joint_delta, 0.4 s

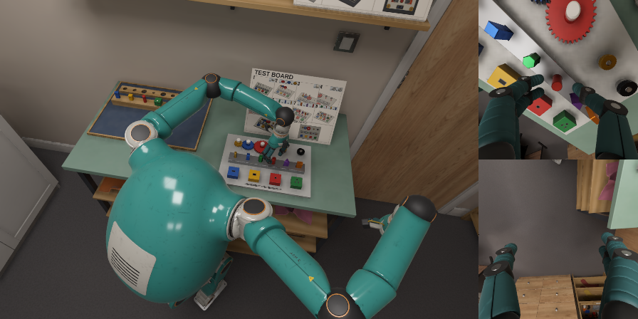R joints 104 141 -69 109 115 -99 -30, 272 -555 1013, 0 0 -100, 89 46 0, 126, tips 0 -75 146, 12 74 147, -12 74 147. L joints 127 26 -82 84 -79 85 64, 465 -98 877, 0 0 -100, 94 -34 0, 44, tips 0 31 145, 12 -30 147, -12 -30 147. Torso joints 371. Base. Camera -239 -380 1824, 50 33 -80, 60 -79 5

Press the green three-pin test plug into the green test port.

Ri500500500m500500500 L509644525612530532532501t500499500i500500500m500500500 B500500500
